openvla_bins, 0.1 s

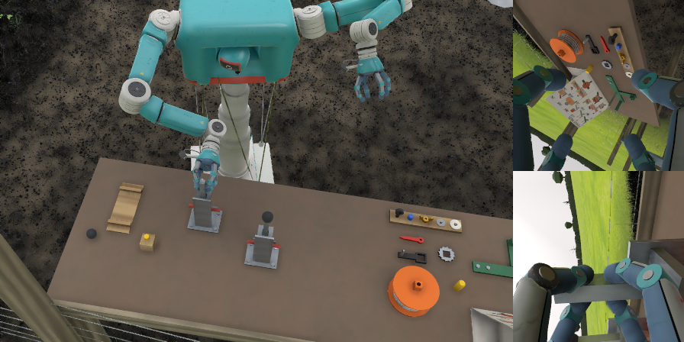R -173 50 1668, -14 86 -49, 68 44 59, 19, tips 0 -15 122, 15 0 122, 0 18 122, -17 0 122. L 394 -253 1727, 21 95 22, -27 -16 95, 74, tips 0 44 123, 43 0 123, 0 -43 123, -43 0 123. Base. Camera 2458, 5 -56 -83

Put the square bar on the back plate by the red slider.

128 128 128 128 128 128 27 128 118 132 146 126 140 130 150 143 110 126 138 128 128 128 128 128 128 150 128 128 128 128 128 128 128 128 128 128 128 128 128 128 128
